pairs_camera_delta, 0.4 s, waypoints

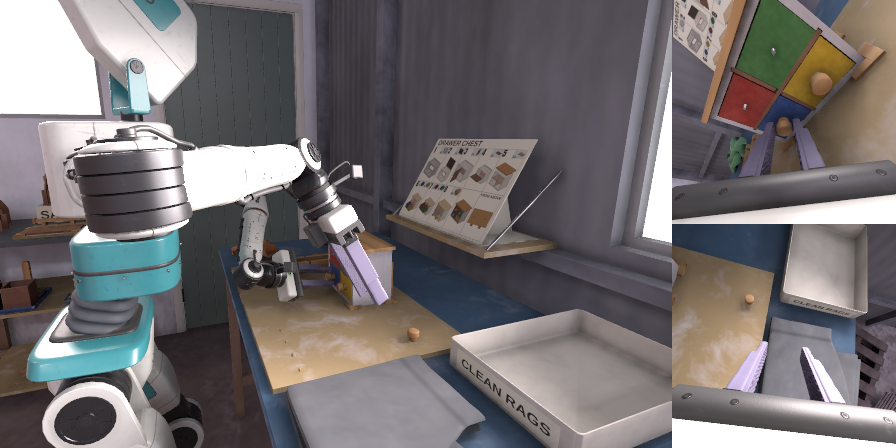R 60 119 676, 47 85 23, 36 5 -93, 55. L -26 153 1115, 73 12 67, 23 89 -40, 30. Base. Camera 448, 0 -98 -22

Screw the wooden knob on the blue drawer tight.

R: position x=+0 y=+0 z=+0 | L: position x=+1 y=+1 z=+0 rotation rx=-28.8 ry=+2.4 rz=-10.6 grip=+10 | base forward=+0 left=+0 turn_left=+0.0
